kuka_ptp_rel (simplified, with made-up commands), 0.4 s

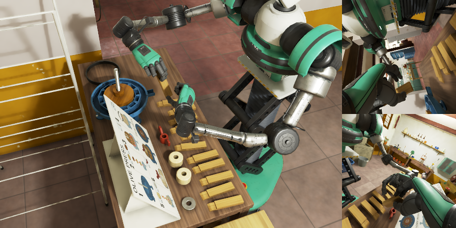R joints 66 34 -43 80 114 -94 -53, 475 -89 241, -25 27 -93, -14 94 31, 10, tips 15 34 124, 24 58 126, 6 59 125, -11 42 56, -22 42 51. L joints 43 22 -35 85 117 -87 -141, 446 -37 182, 18 -91 -37, 94 28 -21, 35, tips 15 -22 124, 24 -72 125, 6 -72 125, -10 -40 66, -21 -39 60. Torso joints 270. Base. Camera 877 710 1018, -33 -59 -74, -88 47 2

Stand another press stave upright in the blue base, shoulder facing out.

R: PTP_REL {A1 0.38, A2 4.67, A3 0.36, A4 1.95, A5 -7.30, A6 9.82, A7 13.43}
R: GRIP(0.0)
L: PTP_REL {A1 -0.16, A2 3.75, A3 -8.20, A4 10.65, A5 -11.15, A6 13.02, A7 25.48}
L: GRIP(35.6)
